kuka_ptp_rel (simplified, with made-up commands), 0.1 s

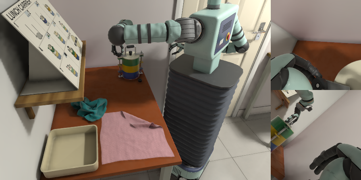R joints -30 32 -14 129 98 -17 -70, 302 -174 120, 59 41 -70, 58 39 72, 22, tips 13 22 105, 18 56 106, 4 56 105. L joints 71 60 -73 107 87 -94 114, 490 207 186, -21 -7 -97, -91 -34 22, 21, tips 14 -23 104, 18 -56 105, 3 -57 105. Torso joints 321. Base. Camera -336 1055 753, 51 -63 -59, -77 -63 1

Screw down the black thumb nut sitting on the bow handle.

R: GRIP(21.5)
L: PTP_REL {A1 -1.30, A2 0.74, A3 1.42, A4 -0.38, A5 0.06, A6 3.99, A7 -11.38}
L: GRIP(6.5)
